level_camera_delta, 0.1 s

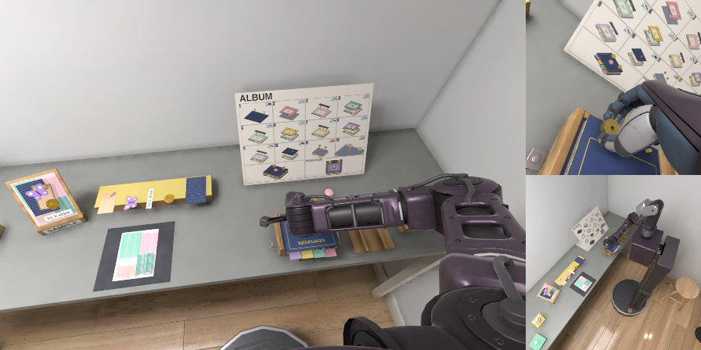R 74 644 332, -1 100 0, 8 0 100, 18, tips 13 25 104, 20 54 105, 6 57 105, -9 36 47, -19 35 43. Base. Camera 1575, 0 81 59, 100 0 0

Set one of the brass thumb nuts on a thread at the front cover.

R500500500500500500506t500497500i499504500m500504500r500500500l500500499 B500500500
